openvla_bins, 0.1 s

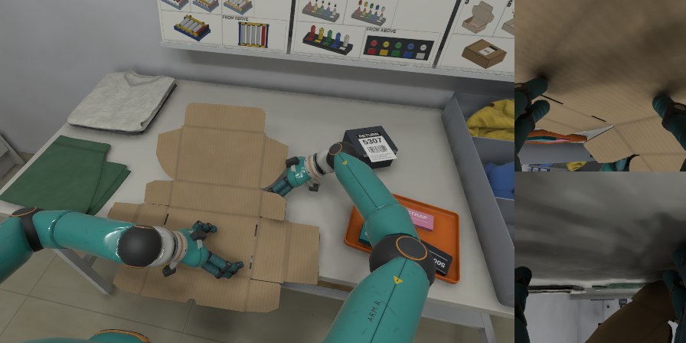R 24 30 835, -76 27 59, -22 75 -62, 126, tips 0 -76 145, 12 74 146, -12 70 148. L -82 183 706, 52 23 82, -53 -67 52, 99, tips 0 59 144, 12 -57 147, -12 -57 147. Base. Camera 1477, -1 -65 -76

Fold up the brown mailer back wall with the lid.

128 127 126 128 128 128 255 128 128 128 128 128 128 128 129 127 128 128 130 127 130 126 196 128 128 128 128 128 128 128 128 128 128 128 128
